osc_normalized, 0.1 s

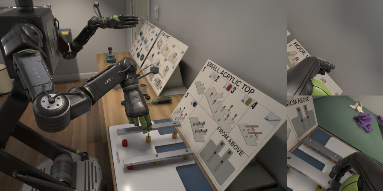R 424 -413 84, 16 0 -99, 0 -100 0, 19, tips 15 29 124, 24 63 125, 7 63 124, -10 43 56, -22 42 51. L 473 185 367, 44 -90 7, -90 -44 -4, 96, tips 15 12 123, 21 -106 124, 4 -106 125, -13 -107 122, -28 -104 102. Base. Camera 274 -1021 544, 20 86 -47, 97 -23 0

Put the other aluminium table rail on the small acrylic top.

[0.000, 0.000, 0.000, 0.000, 0.000, 0.000, 0.92, 0.000, 0.000, 0.000, 0.000, 0.000, 0.000, 0.000, 0.000, 0.000, 0.000, 0.000, 0.000, 0.000, 0.000, 0.000, 0.000, 0.000, 0.000, 0.000, 0.000, 0.000, -1.00, 0.000, 0.000, 0.000, 0.000, 0.000, 0.000, 0.000, 0.000, 0.000, 0.000, 0.000, 0.000, 0.000, 0.000, 0.000, 0.000, 0.000, 0.000]
